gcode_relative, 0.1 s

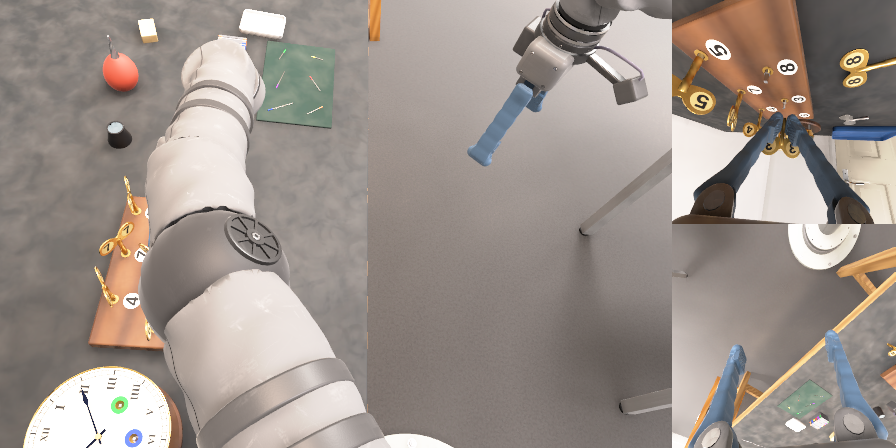R 563 -162 189, 0 0 -100, -41 91 0, 124. L 583 327 67, -46 52 -72, -76 -65 1, 5. Camera 275 297 702, 39 -29 -87, -40 -91 13

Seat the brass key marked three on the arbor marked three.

T2 G91 G1 X0.2 Y0.5 Z-1.2 A0.0 B0.0 C0.0 S0.0
